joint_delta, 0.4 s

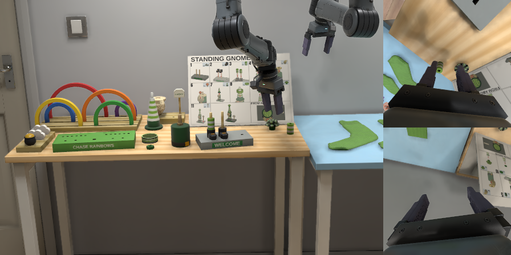R joints -21 -8 4 126 47 -85 -56, 335 -301 273, 31 0 -95, -1 100 0, 94. L joints -24 11 -45 100 9 -64 -39, 165 -3 105, 5 -20 -98, 97 25 0, 48. Torso joints 786. Base. Camera -1499 984 614, 89 -35 -29, -38 -93 -3

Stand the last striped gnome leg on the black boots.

R500500500500500499501500 L534432460379530577513500 B500500500
